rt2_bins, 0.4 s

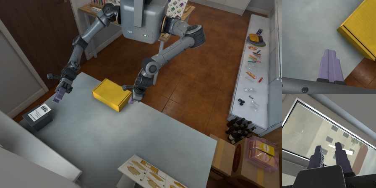R 787 -217 1044, 94 33 10, -30 62 72, 26. L 604 134 951, 12 -32 -94, -94 -34 0, 0. Base. Camera 1095 312 1705, -60 -15 -79, -31 95 6

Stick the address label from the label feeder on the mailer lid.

0 122 69 74 210 156 74 184 128 128 128 128 128 128 255 128 128 128
